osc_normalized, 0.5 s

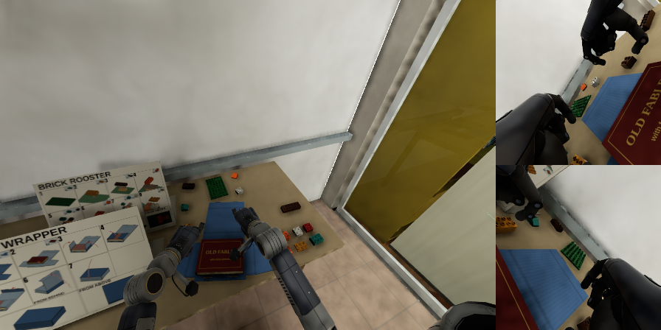R 505 -6 835, 36 8 -93, 81 46 36, 38, tips 15 11 114, 15 83 115, 6 43 74, -10 40 66, -21 39 59. L 455 165 838, 50 1 -86, -77 47 -44, 38, tips 15 -11 113, 15 -83 114, 6 -44 74, -10 -40 66, -21 -39 60. Base. Camera 118 -6 1444, 79 -6 -61, -7 -100 0

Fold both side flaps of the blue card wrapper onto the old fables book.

[0.075, -0.064, -0.162, 0.203, -0.056, 0.222, 0.21, 0.000, 0.000, 0.000, 0.000, 0.000, 0.000, 0.000, 0.000, 0.000, 0.000, 0.000, 0.000, 0.000, 0.000, 0.000, 0.415, -0.029, -0.186, 0.018, -0.013, -0.002, 0.21, 0.000, 0.000, 0.000, 0.000, 0.000, 0.000, 0.000, 0.000, 0.000, 0.000, 0.000, 0.000, 0.000, 0.000, 0.000, 0.000, 0.000, 0.000]
